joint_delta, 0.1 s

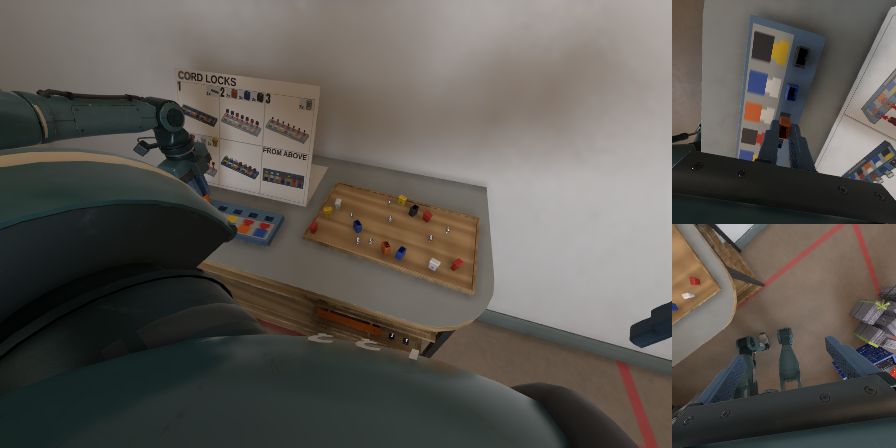R joints 98 50 -76 125 -74 103 -103, 343 -176 1032, 0 0 -100, 0 -100 0, 110. L joints 65 102 -89 86 98 -67 -85, 265 641 829, 0 -1 -100, 91 41 0, 14. Torso joints 356. Base. Head 40 48. Camera 90 50 1282, 52 43 -74, 64 -77 0

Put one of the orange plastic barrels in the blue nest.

L496495493496502511499486
